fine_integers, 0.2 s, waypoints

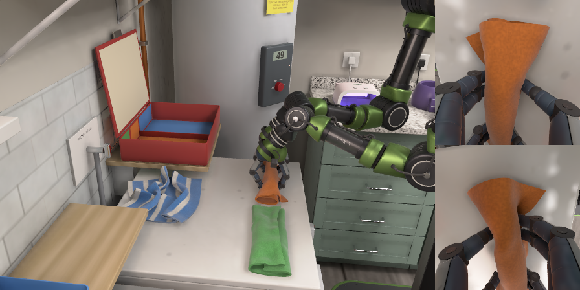R 519 -51 21, 0 0 -100, -100 0 0, 24, tips 0 -20 144, 12 19 146, -12 21 146. L 524 53 22, 0 0 -100, 100 0 0, 34, tips 0 26 144, 12 -25 146, -12 -26 146. Base. Camera 557 1081 628, 11 -90 -42, -99 -13 1
51933,-5146,2130,22193,-22204,55,2363,0,-2046,14423,1151,1940,14582,-1152,2114,14618,52405,5307,2208,22223,22186,-7,3430,0,2565,14448,1152,-2501,14588,-1151,-2650,14635,0,0,0

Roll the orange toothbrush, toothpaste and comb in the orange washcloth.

51947,-5145,2116,22189,-22205,53,773,0,-1712,14316,1151,1540,14482,-1152,1756,14510,52422,5327,2124,22228,22196,-15,1934,0,2110,14352,1151,-2164,14505,-1151,-2077,14536,2,-3,-2
